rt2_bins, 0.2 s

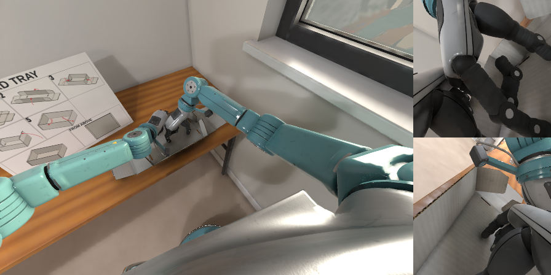R 533 -50 16, 1 0 -100, -15 99 0, 47, tips 16 5 124, 15 90 124, 6 44 74. L 609 -1 36, 53 -1 -85, -68 59 -44, 50, tips 10 -3 125, 14 -93 125, 6 -43 71. Base. Camera 149 -26 527, 53 -21 -82, -37 -93 0

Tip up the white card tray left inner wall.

0 128 128 128 128 128 128 172 128 128 128 128 128 128 128 128 128 128 128 128 128 128 128 134 128 131 128 127 125 128 128 128 126 128 128 128
